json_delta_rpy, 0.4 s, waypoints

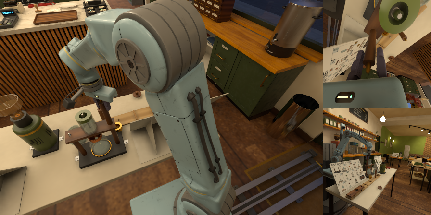R 467 214 277, -1 0 -100, 68 73 0, 29. Base. Camera 13 155 697, 62 -26 -74, -38 -92 0

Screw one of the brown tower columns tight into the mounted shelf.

{"arm": {"position": {"x": -10.3, "y": 4.9, "z": 0.1}, "rotation": {"roll": 0.2, "pitch": -0.3, "yaw": 49.6}, "grip": 0.39}}
